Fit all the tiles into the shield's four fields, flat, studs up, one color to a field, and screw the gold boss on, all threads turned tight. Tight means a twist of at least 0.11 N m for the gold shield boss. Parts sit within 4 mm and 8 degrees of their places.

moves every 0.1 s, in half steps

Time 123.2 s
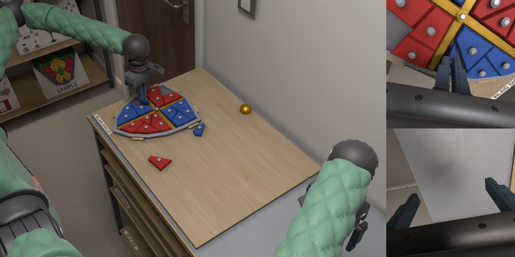C544 R568703382500600500441500581110e492646280 L447755555500600500440500420006e329692601

hold
L496502502500502500500
L496506502
L496510500500502500500
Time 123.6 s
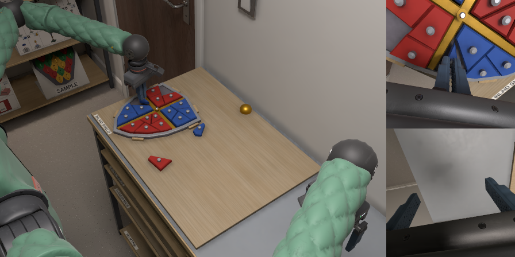C544 R568703382500600500441500581110e492645280 L446756555500600500439500421006e329693601

L496514500
L498514501
L498512501500500500514
hold
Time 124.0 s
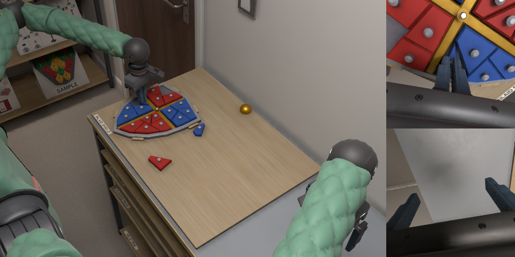C544 R568703382500600500441500581110e492645280 L446759555500600500439500421006e329694601

hold
hold
hold
hold
L497480499
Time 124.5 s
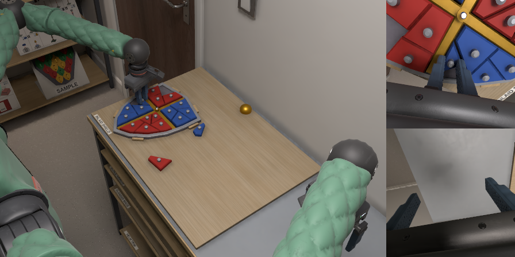C544 R568703382500600500441500581110e492645280 L446759555500600500439500421020e329694601

L498464496
L503466483
L508478462500500500505
L517488428e563490499
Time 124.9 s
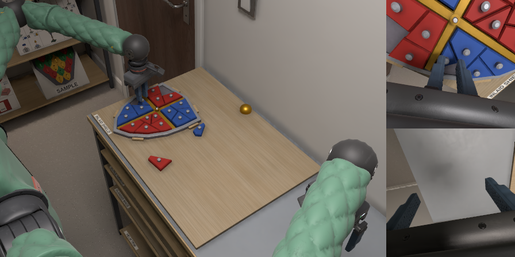C544 R568703382500600500441500581110e492646280 L447753551500600500439500421020e332692601

L526492401500502500500e582484498
L529496386
L530496383500502500500
L529496382497504499500
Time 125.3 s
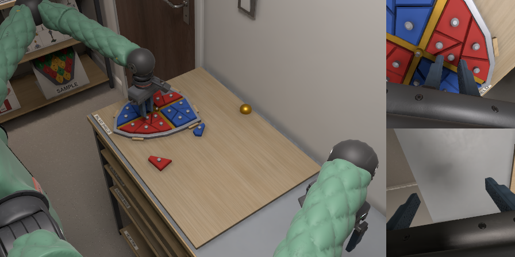C544 R568703382500600500441500581110e492646280 L454753528500600501438501422025e351689600

L527498383e612492481
L527498385500502500500e619488473
L529498382500502500500e623494468
L530502383e623500459
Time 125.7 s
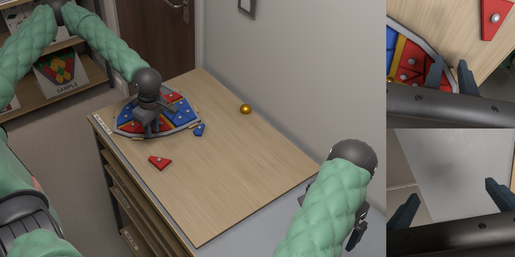C544 R568703382500600500441500581110e492645280 L460753503500600501436500423025e375687595

L528506389499502498500e617502456
L519512418e587512464
L512514449e557512475
L503510476
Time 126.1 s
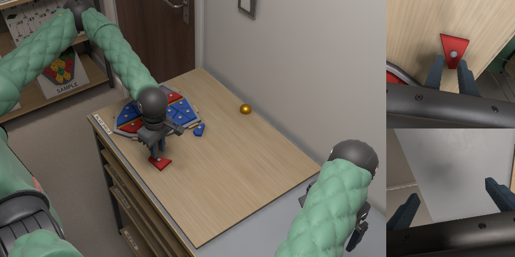C544 R568703382500600500441500581110e492645280 L465755484500600501435500424025e394687587

L499504494
hold
hold
L497510499
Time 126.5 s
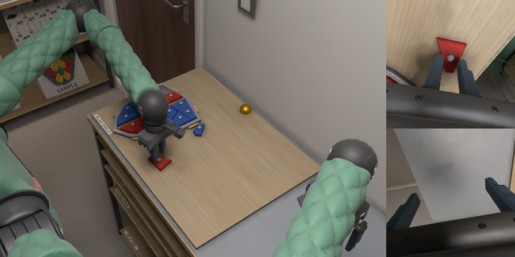C544 R568703382500600500441500581110e492645280 L466756483500600500435500424025e395687587

L497520499
L498520501
L498514501500500500475
L497508499
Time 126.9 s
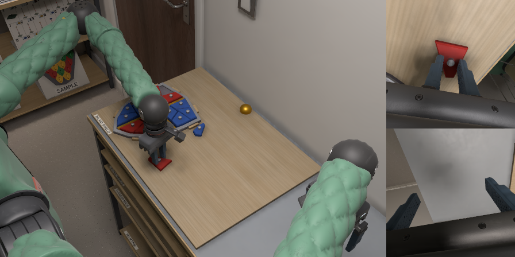C544 R568703382500600500441500581110e492645280 L466761483500600500435500424025e396690587

hold
hold
hold
hold
